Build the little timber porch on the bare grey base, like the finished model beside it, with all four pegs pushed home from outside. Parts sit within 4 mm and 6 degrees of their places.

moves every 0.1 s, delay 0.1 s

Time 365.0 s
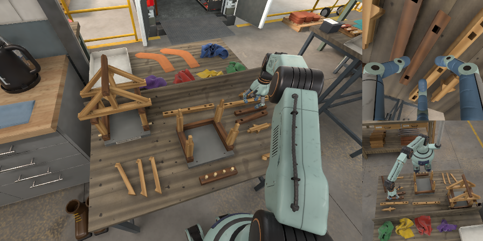C554 R602672408500600500472500596052t500466646i529517647m471517646e577578331 E483553

hold
hold
R500506501500499499500t500499500i501500500m499500500
R499513502
R499517502
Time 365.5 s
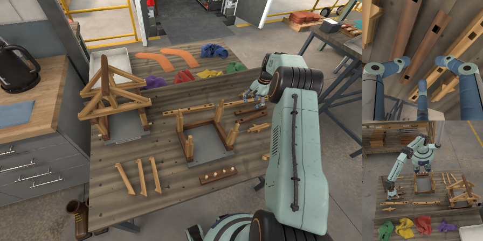C554 R602674408501600500471500596053t500465646i530517647m470517646e576580332 E483553

R499518501501500500500
R500516501
R500514500
R500513500
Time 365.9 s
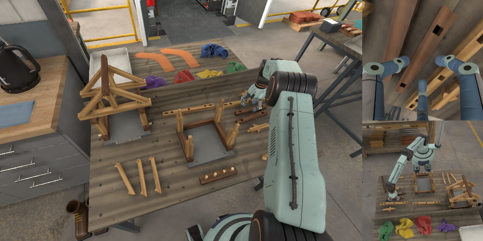C554 R602681409501600501471499596054t500465646i530517647m470517646e577584333 E483553

R500511500
R500507500
hold
hold
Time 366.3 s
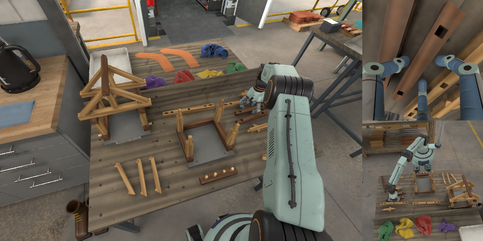C554 R602685409501600501471499596054t500465646i530517647m470517646e577587333 E483553

Ri500501500
hold
R501500500
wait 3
Rt500511500i489494500m510495500
Rt500512500
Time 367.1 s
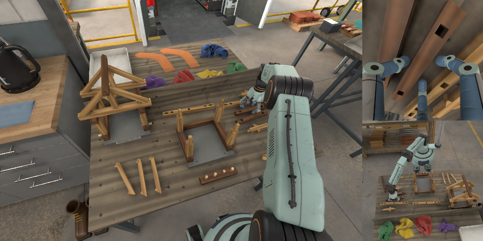C554 R602685409501600501471499596053t500465646i530518647m470517646e577587333 E483553

Rt500505500i489493499m510494500
Rt500501500i499499499m505497500
Rt500506497i494495496m506496497
Rt500515494i487492493m512492493
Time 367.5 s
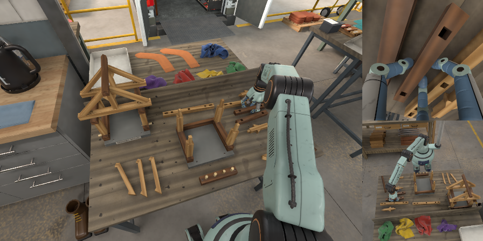C554 R602685409501600501471499596034t500472647i520512646m480512647e577587333 E483553

Rt500518492i481488489m518489489
Ri485489491m514489491
R500496500t500518493i489489493m511490493
R500488500t500519492i494489496m505490496
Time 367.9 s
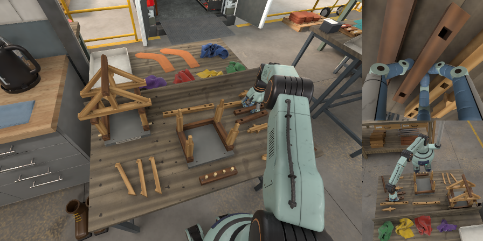C554 R602685409501600501471499596020t500474646i509511641m491511641e577587333 E483553

R500480499i496489497m504490497
R499475498
R497468498499503500500i497487496m503488496
R494460497499507500500
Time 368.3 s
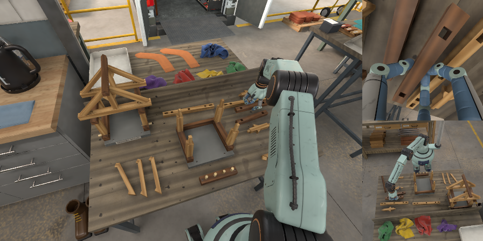C554 R602677408501600501471499596019t500474646i507511642m492511642e576581332 E483553

R490452495500511500500
R486445492500514501500i498486495m502487496
R482443489499516501500
R478446486499518501500
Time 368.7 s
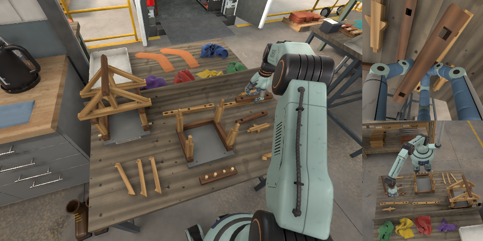C554 R596653406500600501489499599019t500474646i507510642m491510642e572560325 E483553

R472451482499520501500i499486496m501487497
R464457477499521501500
R458466473499523501500
R454476470499523501500i500486496m500487496
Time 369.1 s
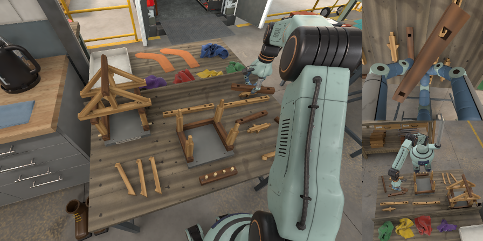C554 R583633397499600501520499598019t500474646i507510642m491510642e562541314 E483553

R451484468499523501500
R450490468499524501500t500520491i501485497m499487497
R449494467498524501500
R448495467498523501500
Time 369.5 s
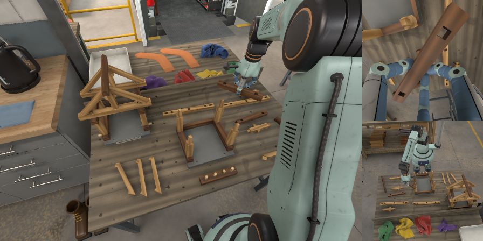C554 R561627383498600501554500584019t500473646i508510642m491510642e552528302 E483553

R449495467498523501500
R449495467499523502500i502485497m498487497
R449496466499521502500
R450496466498520501500
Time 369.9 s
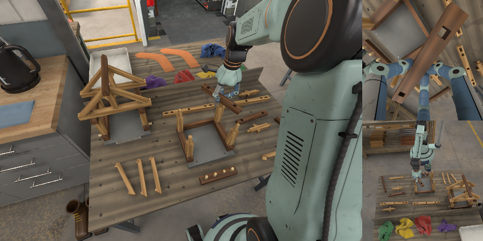C554 R538625368497600500579502561019t500473646i508509642m491509642e544521290 E483553

R451497468498519501500t500521491m497487498
R451499468499518501500
R456502470499515501500
R464506476499510501500
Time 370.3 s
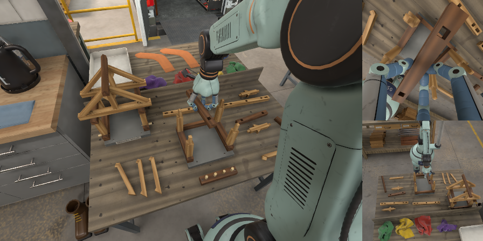C554 R517624353496600500593504537019t500473646i508509642m491509642e540517281 E483553

R475510483499506501500
R486514491499503501500
R493512496
hold
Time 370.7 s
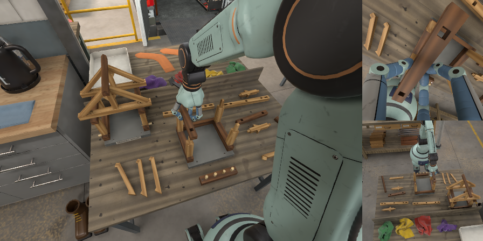C554 R507629347495600499596505529019t500473647i508509642m490509642e537517281 E483553

hold
hold
R501502500500499501500
R502505500500498501500
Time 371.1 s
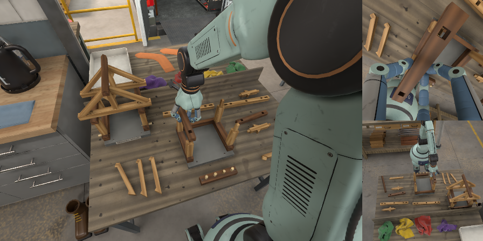C554 R507630347495600499596505529019t500473647i508509642m490509642e537518282 E483553

R501505500
R500503500
R500503500
R500505500t500522490i503486497
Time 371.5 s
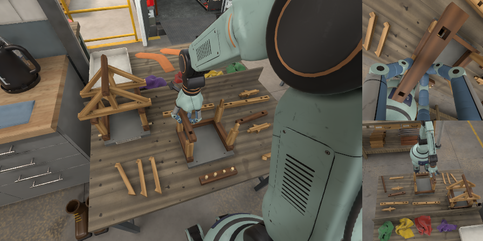C554 R507632346494600499595506531019t500473647i508509642m490509642e537518283 E483553

R500507500
R500510500
R500511500
R500511500
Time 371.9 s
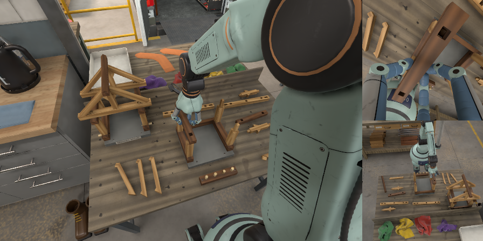C554 R507635347494600499595506531019t500473646i508509642m491509642e536519284 E483553

R500511500
R500511500
R501511500
R500511500
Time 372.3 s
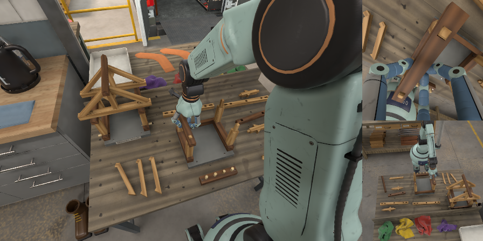C554 R507641346494600499595506531019t500473646i508509642m491509642e535521288 E483553

R500508500
R500504500
hold
hold
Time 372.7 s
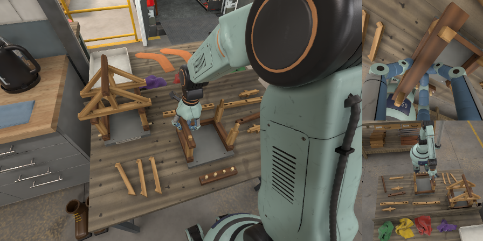C554 R507644347494600499595506531019t500473646i508509642m491509642e535522289 E483553

R500501500t500517493i500493499m500494499
Rt500506498i501497500m499497500
Rt500499500i501500500m499500500
Rt500496500i503501500m497501500
Rt500495500i505502500m495502500
Rt500491500i518507503m483507503
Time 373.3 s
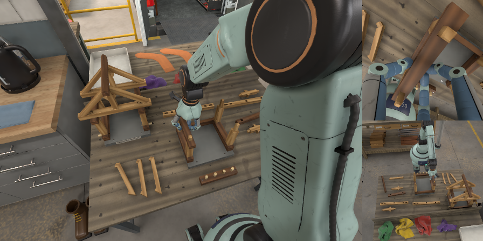C554 R507644347494600499595506531024t500470647i509511642m489511642e534522289 E483553

Rt500493500i518506504m483506504
Rt500499500
Ri507502502
Rt500503500
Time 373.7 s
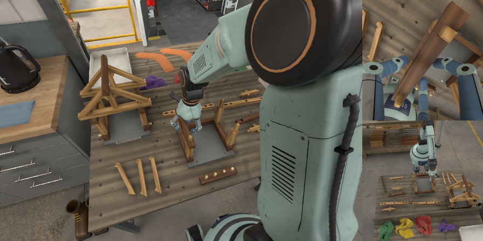C554 R507644347494600499595506531050t500464647i527516646m473516646e534522289 E483553

R500498500i502500500m498500500
R501491500
R501484500i501500500
R503478500
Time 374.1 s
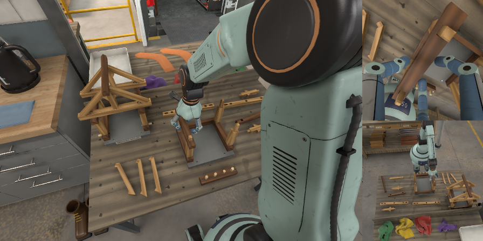C554 R507641347494600499595506531051t500466647i529517646m471516646e535520287 E483553

R507475501
R516477503500501500500
R527482505499504500500
R539488510499510499500
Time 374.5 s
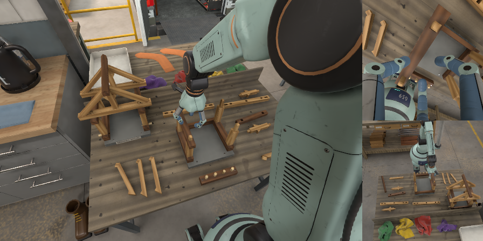C554 R513631347494600499595506529052t500466647i529517647m471517646e540517281 E483553

R548493516499516499500
R553497521499520499500
R554500525500522498500
R554501527499524498500
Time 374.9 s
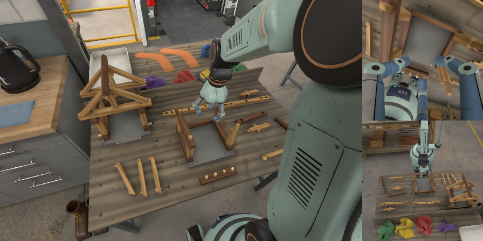C554 R534628355494600499600506504052t500466647i529517647m471517646e545518285 E483553

R555502528499525498500
R555503527500526498500
R555503527500527498500
R555506527500527498500
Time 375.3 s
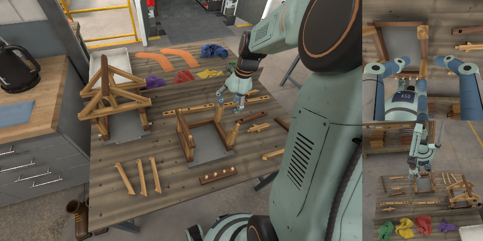C554 R558629367496600500594504466052t500466647i529517647m471517646e553523294 E483553

R553510526500527498500
R551517525500526498500
R549526524500525498500
R543536522500524498500
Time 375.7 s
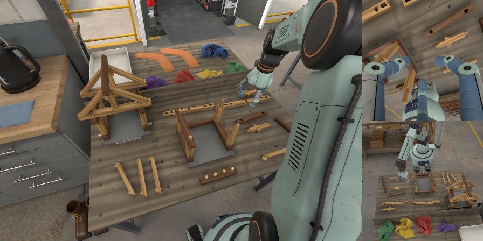C554 R582635378497600500573502432052t500466647i529517647m471517646e564533306 E483553

R536544520500522498500
R529550518501520498500
R523552515501518498500
R517548511501513499500
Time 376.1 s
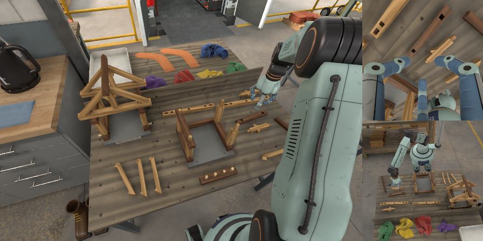C554 R597654386499600500547501412052t500466647i529517647m471517646e572549318 E483553

R511542509501508499500
R505532506
R502523503
R501512501
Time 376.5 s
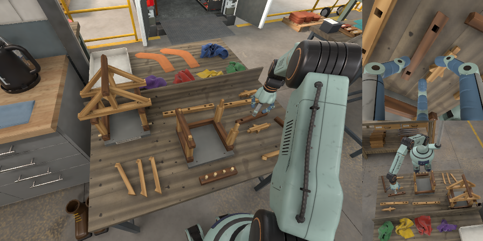C554 R602670390500600500537500407052t500466647i529517647m471517646e576559323 E483553

hold
hold
R498506499t500499500i501501500m499501500
R498512499500501500500
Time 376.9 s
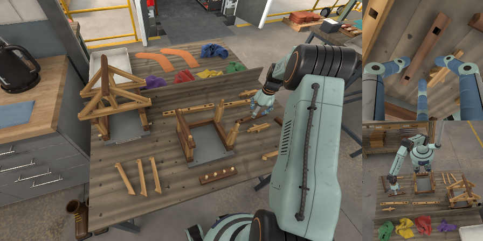C554 R602672390500600501538501407052t500466647i529517647m471517646e576560324 E483553

R499516500
R499517500
R499516500
R500514500
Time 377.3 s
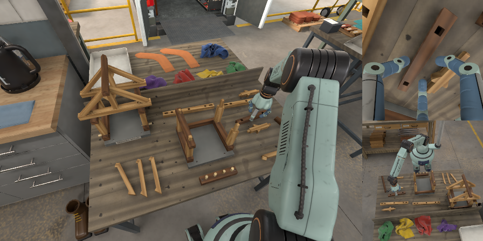C554 R601680390500600501537501407054t500465647i530518647m470517646e576564326 E483553

R500512500
R500511499
R500507500
hold
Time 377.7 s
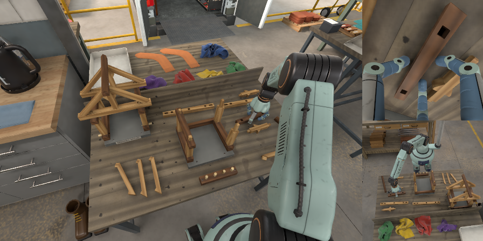C554 R601685389500600501537501407054t500465647i530518647m470517646e577567327 E483553

hold
hold
Rt500512500i490494500m510494500
hold
Rt500513500i490494500m510494500
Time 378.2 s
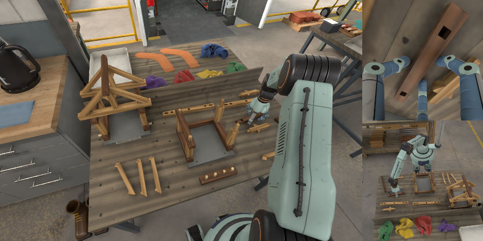C554 R601685390500600501537501407044t500471647i526515647m474515647e577567327 E483553

Rt500501500i496497500m505497500
Rt500507496i493495496m507495496
Rt500513493i486490492m514490492
Rt500519491i482488489m517488489
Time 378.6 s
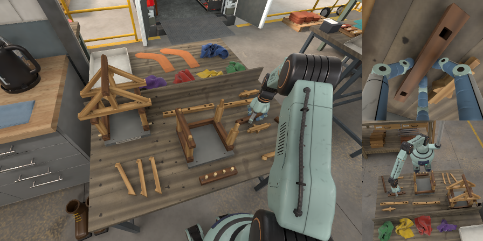C554 R601685390500600501537501407031t500474647i519513646m481512646e577567327 E483553

Ri487488492m513489492
R500495500t500521491i492488495m508488495
R500488500t500520492i497487497m503488497
R500480499500498500500t500519492i497486496m502487497
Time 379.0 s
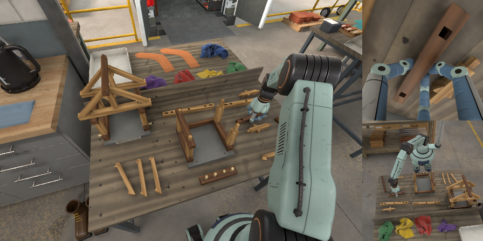C554 R601684390500600501537501407021t500475646i510512643m489512642e576565326 E483553

R500475498500496500500i498486496m502486496
R499467495500492500500
R498458490499486501500t500520491i499485496m501486496
R496450485499481501500
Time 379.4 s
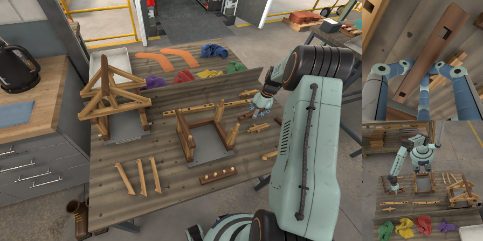C554 R601671388500600501546501411021t500475647i510511643m489511643e575555321 E483553

R493446481500477501500i500485496m500485496
R487446477500473501500
R480449474500470501500t500521490i501485496m498485497
R471457473500468501500i502485497
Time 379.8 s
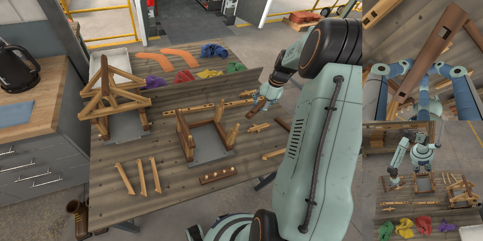C554 R598650380499600501571502430021t500474647i511510643m489510643e571541312 E483553

R462465473499467501500
R455471472499466502500
R453475472500466502500
R452477476500468502500
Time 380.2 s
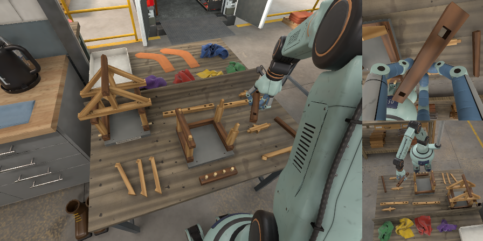C554 R582634368497600500596503472022t500474647i511510643m489510643e561526298 E483553

R452480483500472502500
R457487491500477501500
R465496498500483501500
R476505502499488501500
